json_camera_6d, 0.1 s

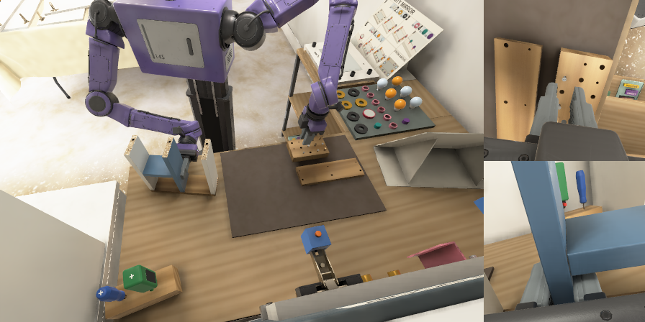R -224 48 815, -8 83 -56, -100 -6 6, 20. L 234 -81 846, -3 56 83, -16 -82 55, 18. Base. Camera 799, -2 -56 -83
{"right": {"position": [-0.224, 0.048, 0.815], "rotation": [-0.012, -0.559, -0.829, -0.996, -0.063, 0.057], "gripper": 0.020}, "left": {"position": [0.234, -0.081, 0.846], "rotation": [-0.986, 0.114, -0.119, -0.161, -0.818, 0.552], "gripper": 0.018}, "base": [0.000, 0.000, 0.000]}

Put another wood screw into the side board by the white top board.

{"right": {"position": [-0.224, 0.047, 0.814], "rotation": [0.000, -0.558, -0.830, -0.997, -0.069, 0.047], "gripper": 0.000}, "left": {"position": [0.248, -0.062, 0.886], "rotation": [-0.986, 0.144, -0.083, -0.166, -0.815, 0.556], "gripper": 0.018}, "base": [0.000, 0.000, -0.001]}
